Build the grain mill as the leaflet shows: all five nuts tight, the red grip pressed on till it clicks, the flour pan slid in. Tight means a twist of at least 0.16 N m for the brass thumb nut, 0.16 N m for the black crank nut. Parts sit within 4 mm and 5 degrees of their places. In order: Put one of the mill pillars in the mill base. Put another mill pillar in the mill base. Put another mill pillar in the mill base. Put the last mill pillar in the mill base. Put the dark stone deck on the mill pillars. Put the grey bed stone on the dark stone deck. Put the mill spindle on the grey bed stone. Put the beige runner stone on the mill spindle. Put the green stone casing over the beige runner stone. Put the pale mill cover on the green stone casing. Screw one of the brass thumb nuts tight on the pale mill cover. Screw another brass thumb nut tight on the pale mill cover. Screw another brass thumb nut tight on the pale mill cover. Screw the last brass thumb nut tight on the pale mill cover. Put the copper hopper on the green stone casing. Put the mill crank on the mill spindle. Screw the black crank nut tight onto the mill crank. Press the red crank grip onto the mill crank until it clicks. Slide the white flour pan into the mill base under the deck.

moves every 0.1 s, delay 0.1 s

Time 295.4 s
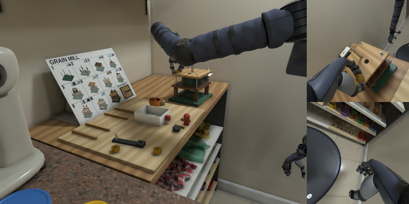C521 R694704498524593471440537571060t515509625i521584626m504585625r488585622l472587609e716577472 L528559525500600499421500439033t519477624i523429625m506429625r490459559l478460554e527525439

Li500499500l500500503
Lr500500502l500500502
Lr500500502
Ll501500501
L500498500l501500501
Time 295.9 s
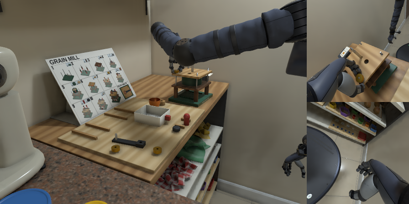C521 R694704498524593471440537571060t515509625i521584626m504585625r488585622l472587609e716577472 L528559525500600499421499439036t515479624i524428625m506428625r490459565l478460558e527525439

L500490500r500501501
L500481496500498500500
L501474484500493500500l500501501
L502474469501488500500t500501500m500499500
